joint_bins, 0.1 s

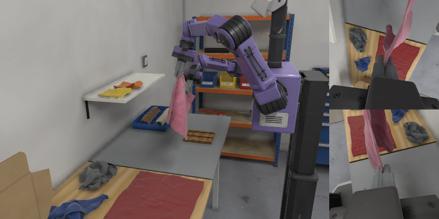R joints 79 62 113 123 -57 -63 -9, 460 -63 351, 21 75 -62, 98 -17 13, 2. L joints 154 19 57 95 -19 -98 -4, 469 68 466, 28 10 -96, -96 4 -27, 6. Torso joints 803. Base. Camera 148 1323 732, 28 -90 -32, -96 -29 -3

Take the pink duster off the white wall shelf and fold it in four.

128 128 128 128 128 128 128 15 128 128 128 128 128 128 128 9 128 128 128 128
